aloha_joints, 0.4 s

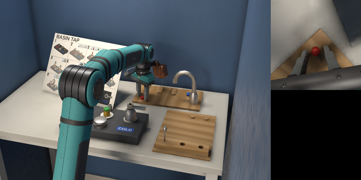R joints 4 18 86 0 75 24, 834 -50 30, 0 0 -100, 47 88 0, 38. Camera -547 -460 837, 84 27 -47, 31 -95 0
[0.065, 0.318, 1.505, -0.001, 1.313, 0.423, 0.34]

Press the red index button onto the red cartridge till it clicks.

[0.065, 0.319, 1.511, -0.001, 1.306, 0.423, 0.34]
